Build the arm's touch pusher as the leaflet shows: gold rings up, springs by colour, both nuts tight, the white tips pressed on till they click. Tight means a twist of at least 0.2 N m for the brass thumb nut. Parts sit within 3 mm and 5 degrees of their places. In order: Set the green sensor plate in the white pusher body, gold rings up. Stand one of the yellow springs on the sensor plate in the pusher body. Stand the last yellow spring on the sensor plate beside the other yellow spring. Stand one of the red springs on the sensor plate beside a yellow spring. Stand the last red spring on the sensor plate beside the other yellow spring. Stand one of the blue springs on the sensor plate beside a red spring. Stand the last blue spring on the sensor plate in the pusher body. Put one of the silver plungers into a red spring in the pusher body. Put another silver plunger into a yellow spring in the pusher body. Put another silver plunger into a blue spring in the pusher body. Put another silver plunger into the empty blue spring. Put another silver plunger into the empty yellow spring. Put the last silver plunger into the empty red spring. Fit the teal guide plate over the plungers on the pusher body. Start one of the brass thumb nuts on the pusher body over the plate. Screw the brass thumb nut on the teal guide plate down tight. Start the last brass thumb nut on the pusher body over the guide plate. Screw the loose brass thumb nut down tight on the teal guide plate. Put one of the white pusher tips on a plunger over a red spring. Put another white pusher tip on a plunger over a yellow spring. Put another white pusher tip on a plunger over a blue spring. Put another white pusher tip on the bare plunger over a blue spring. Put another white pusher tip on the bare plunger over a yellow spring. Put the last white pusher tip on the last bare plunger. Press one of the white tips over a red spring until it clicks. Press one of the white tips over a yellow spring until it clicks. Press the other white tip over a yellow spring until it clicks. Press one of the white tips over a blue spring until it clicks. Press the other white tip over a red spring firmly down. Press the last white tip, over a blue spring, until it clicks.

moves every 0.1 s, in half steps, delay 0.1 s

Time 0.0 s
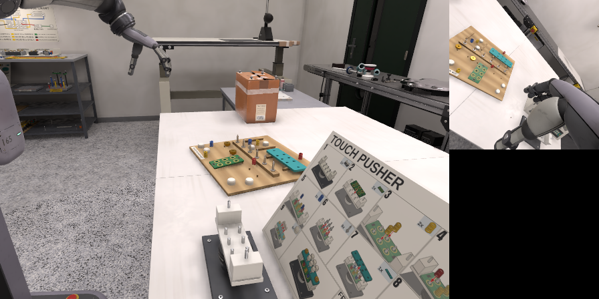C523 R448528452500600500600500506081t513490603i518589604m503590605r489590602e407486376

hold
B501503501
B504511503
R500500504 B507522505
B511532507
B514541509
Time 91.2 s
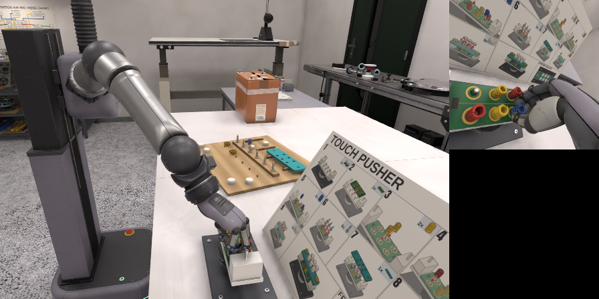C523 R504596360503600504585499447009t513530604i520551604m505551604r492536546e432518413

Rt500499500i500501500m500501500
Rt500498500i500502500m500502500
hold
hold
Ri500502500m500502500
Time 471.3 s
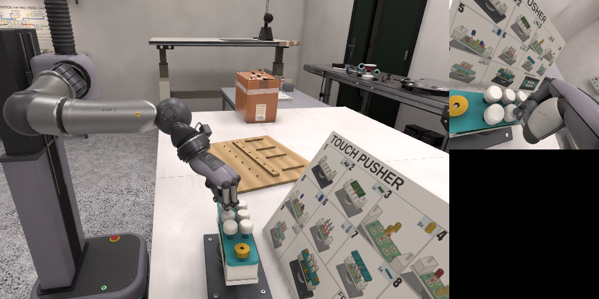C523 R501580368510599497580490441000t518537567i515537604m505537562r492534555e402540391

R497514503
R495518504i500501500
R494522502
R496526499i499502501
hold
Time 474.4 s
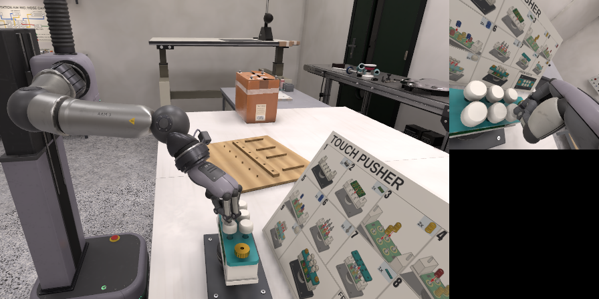C523 R502580361512599496580488442000t518537567i515539604m505537562r492534555e404539392

R503488501i500502501
R501480521
R497476546i500503501
R491480567i500499500
R490490574
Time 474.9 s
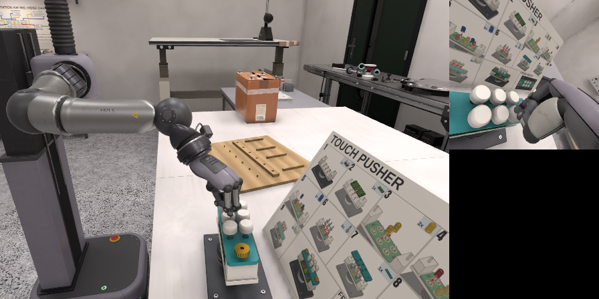C523 R501577366510599496580490441000t518537567i514542605m505537562r492534555e403540391

R493502564i500498499
R496510548
R497510528
hold
hold
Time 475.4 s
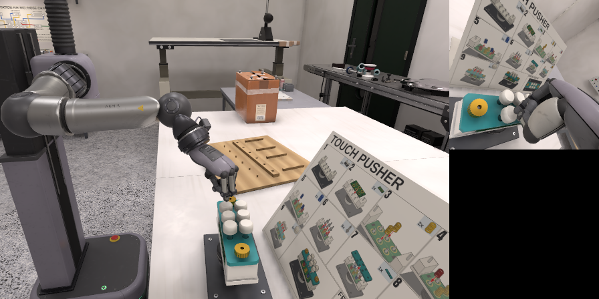C523 R500578376510599496580490441000t518537567i514540604m505537562r492534555e401541391

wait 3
R498502501
R498504501
R496510501
R496512501
R496514501
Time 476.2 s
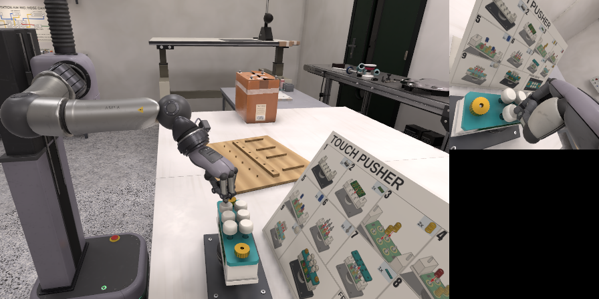C523 R500580376510599497580490441000t518537567i515540604m505537562r492534555e400541391

R496518501i499503501
R496524499
R496528499
hold
hold
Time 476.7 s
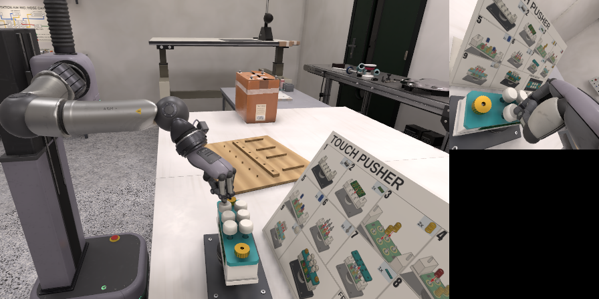C523 R499580376512599496580488442000t518537567i515539604m505537562r492534555e400542390

hold
R499526496
R501510497
R508492497
R523484500
R538480506
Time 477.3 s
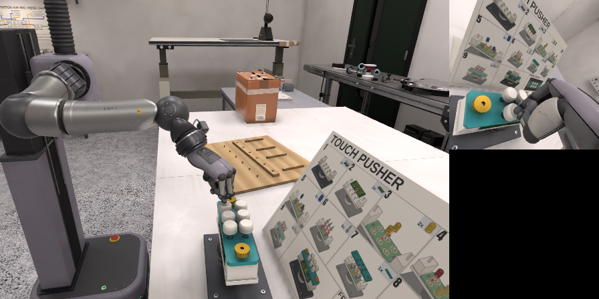C523 R500580376511599497580490441000t518537567i514541605m505537562r492534555e401541391

R541488509i500498500
R535500509
hold
R510504503
hold
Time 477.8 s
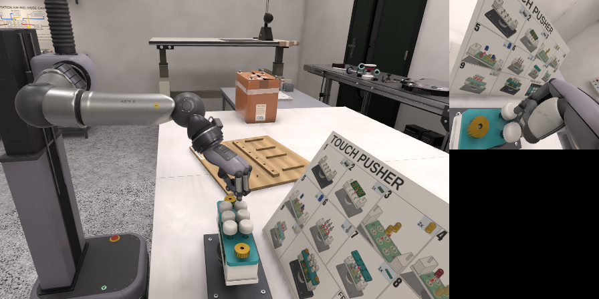C523 R507579377510599497580490441000t518537567i514540605m505537562r492534555e408536393

hold
hold
R498500501
R498502501
R498506501
R499510503
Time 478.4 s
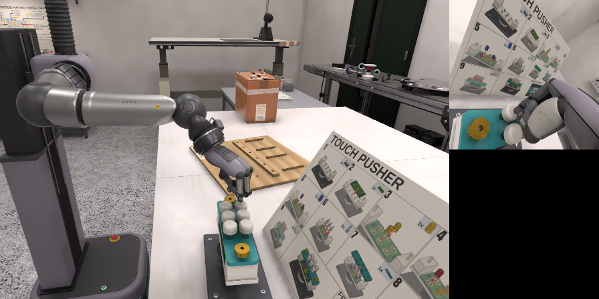C523 R507579377510599497580490441000t518537567i514540605m505537562r492534555e408536393

R497514503
R494518502
R494522500
R496526499
R496528499
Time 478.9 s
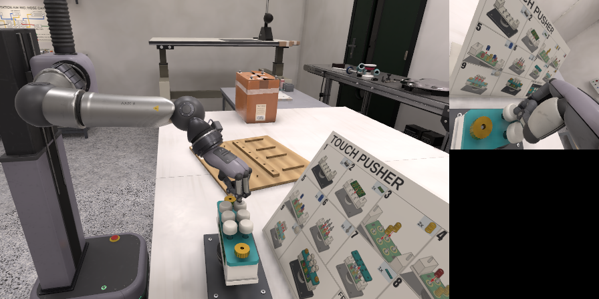C523 R507580377512599497580488442000t518537567i515538604m505537562r492534555e408537393

hold
Ri500503501
R499522496
R501512496
R503498497
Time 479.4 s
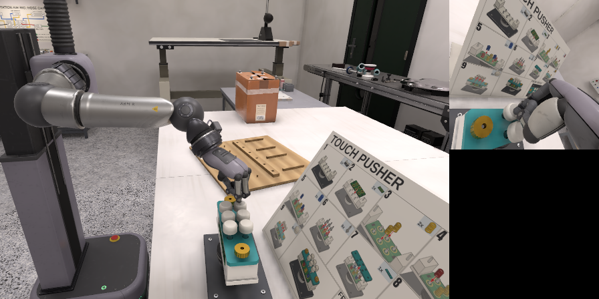C523 R507580377512599497580488442000t518537567i515538604m505537562r492534555e408537393

R502486499i499502501
R503478501
R499478503i499502501
R499484503i500499500
R499494503
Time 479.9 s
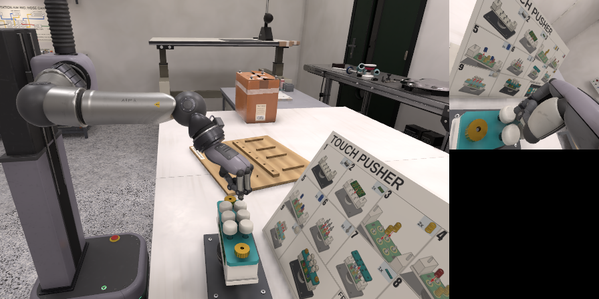C523 R507577377510599497580490441000t518537567i514541605m505537562r492534555e408536393

hold
hold
R499484503
R499470503
R499462503
R498468501
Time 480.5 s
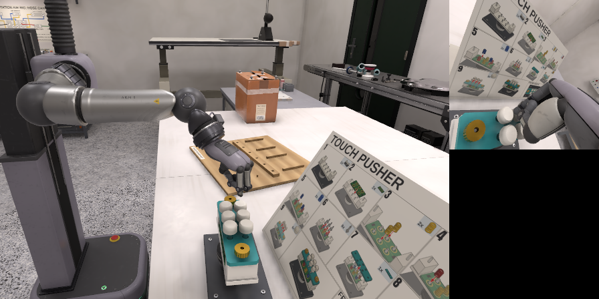C523 R507574377510599497580490441000t518537567i515539604m505537562r492534555e408535393

R498480501
hold
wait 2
Ri500501500
Rt500500507i499508502
Rt498493524i498524504
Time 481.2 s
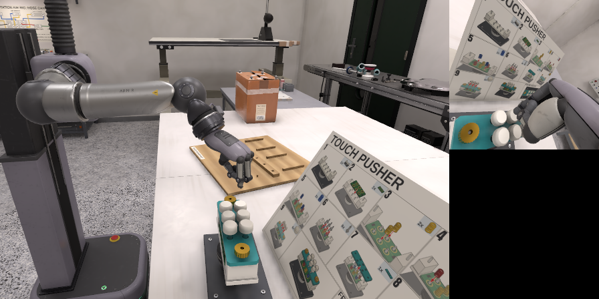C523 R507571376510599497580490441000t518537567i515539604m505537562r492534555e408535393

Rt496473536i497540502
Rt496458529i499540499
Rt497460512i500529495
hold
Rt499489498
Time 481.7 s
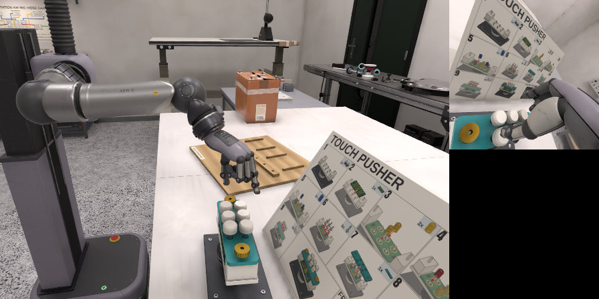C523 R507571376510599497580490441051t513496605i513583606m505537562r492534555e408535393

hold
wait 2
Rt500504501i500496500
Rt500512501i500489500
R501498502t500515501i500490500
Rt500513500
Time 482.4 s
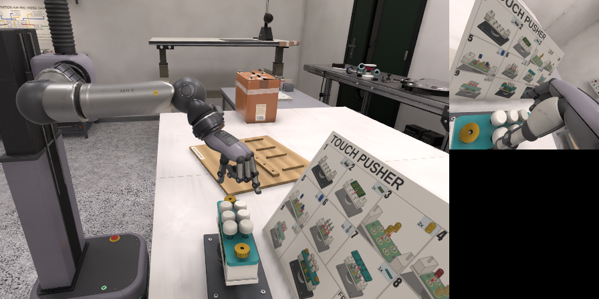C523 R507571376510599497580490441046t513497605i513576607m505537562r492534555e408535393

Rt500511500i500492499
Rt500512500i500490500
Rt500511500i500489500
Rt500504500i500497500m500500499
Rt500499500i500497500m501500500
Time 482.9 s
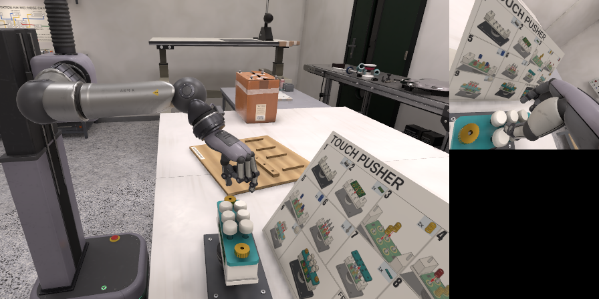C523 R508571376510599497580490441022t513515605i513563606m505536562r492534555e408535393

Rt500499500i500497500m500500501
Rt500504499i500492499m500500499r500500499
Rt500501500i500498500m499500500r500501500
Rt500502500i500502500r500500501
Ri500503500m500500501r500500501
hold
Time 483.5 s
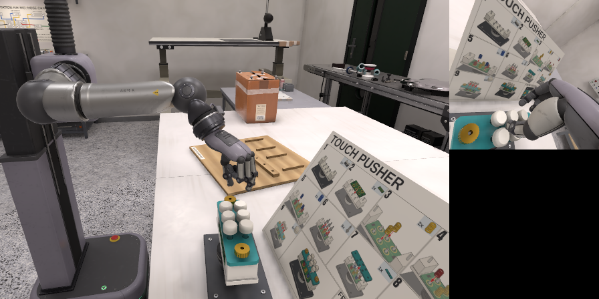C523 R508571376510599497580490441019t513516604i513560605m505536562r492534556e408535393

hold
hold
hold
R499496503
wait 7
R499502503501500502500
R503520501503500508500
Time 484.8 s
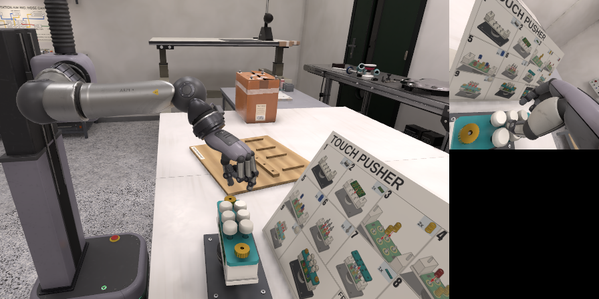C523 R507571377510599497580490441019t513517604i513561605m505536563r492534556e409535393

R507538502505500513500e527498510
R507548502505500515500e530498513
R507548502505500513500
R503542501
R501536502501500504500
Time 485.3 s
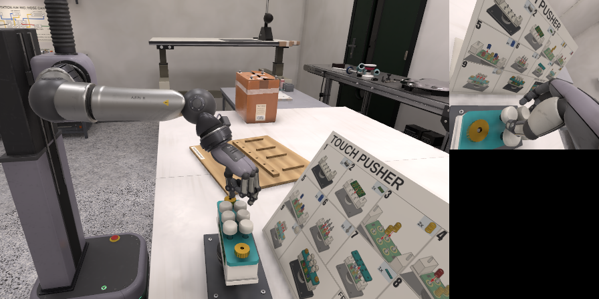C523 R509581377500600500581500441019t513517604i513561605m505536563r492534556e414534396

R499522503
hold
hold
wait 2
Rt500505500i500496500
hold
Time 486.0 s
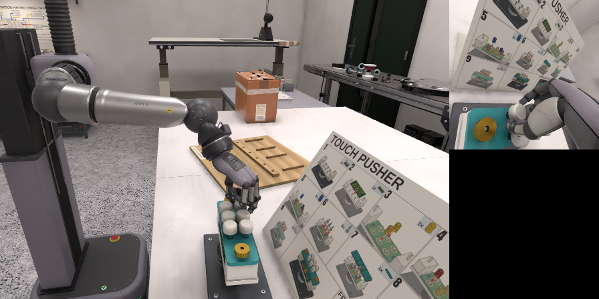C523 R509584377500600500581500441019t513517604i513561605m505536563r492534556e414534396

Rt500505500i500496500
Rt500504500i500496500
Rt500502499i500497499
Rt500506498i500493498m500500498r500500498
Rt500511497i501490497m500500497
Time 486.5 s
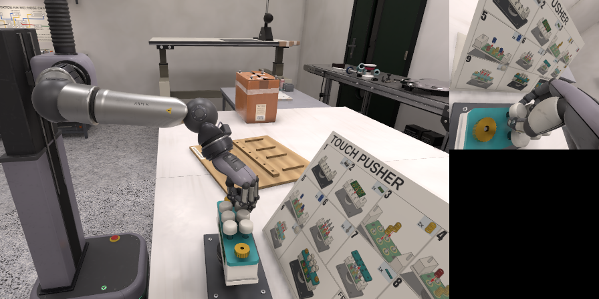C523 R509584377500600500581500441013t513521604i513557605m505536563r492534556e414534396

Rt501511497r500500497
R499496503i502490498m500500497
R499492503r500500498
R499490503m500500497r500500498
R499488503r500500498
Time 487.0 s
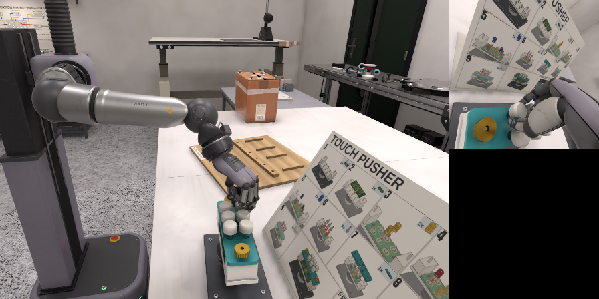C523 R509584377500600500581500441012t513522604i513557605m505537558r492534552e414534396

hold
Rm500500497r500500498
hold
hold
Rt500506499i500495499
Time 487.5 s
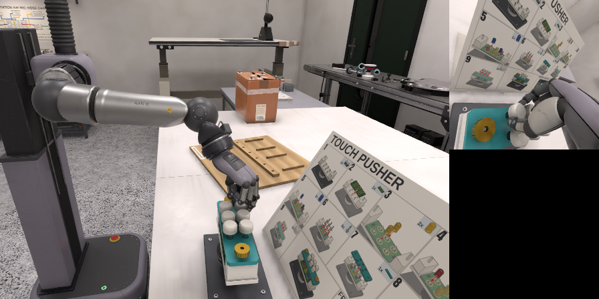C523 R509583377500600500581500441012t513522604i513556605m505537554r492534549e414534396

Rt500501500i500501500m500500502r500500501
Rt500499500i500501500
R498494501t500498500i500503500
Rt500497500
hold
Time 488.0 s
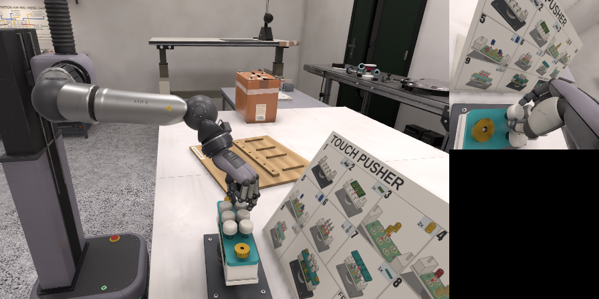C523 R509582377500600500581500441016t513519604i513559606m505537556r492534550e414534396

Ri500501500m500500502r500500502
Ri500501500m500500504r500500503
Rm500500505r500500504
Rr500500503
R499492496m500500502r500500502
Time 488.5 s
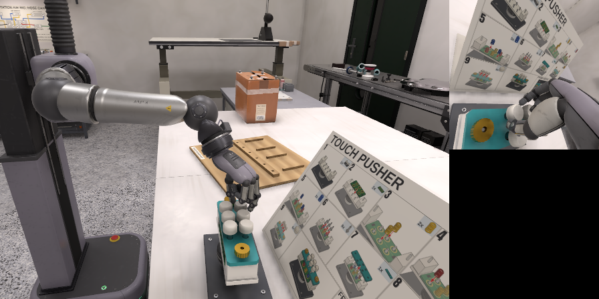C523 R509582377500600500581500441018t513518604i513561606m505536561r492534554e414534396

R499478485m500500501
R503474472m500500501
R505486458
R503506461
R502524476
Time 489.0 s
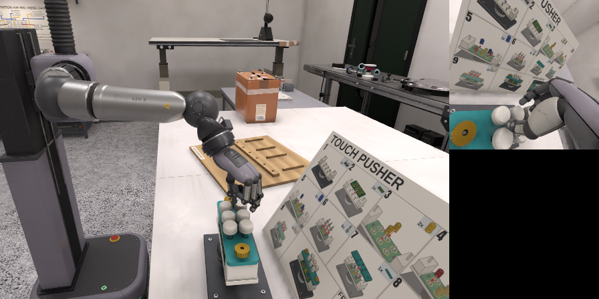C523 R509580370500600501581501441018t513518604i513561606m505536562r492534555e416533397

R499526492
hold
hold
R499500503
hold
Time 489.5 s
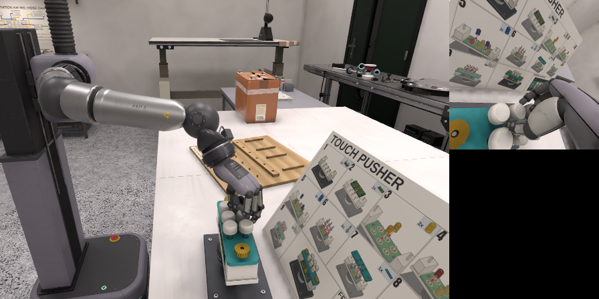C523 R509584369500600500581500441018t513518604i513561606m505536562r492534555e417534397

hold
Rt500502500i500497500
Rt500505500i500494500
hold
Rt500504500i500494500
